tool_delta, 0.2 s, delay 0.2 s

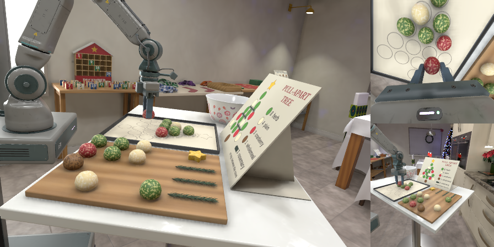R -117 224 852, 0 100 0, 37 0 -93, 40. Base. Camera 303, 3 28 96, 99 -10 0

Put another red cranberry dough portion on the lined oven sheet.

R552416502500500502499 B500500500
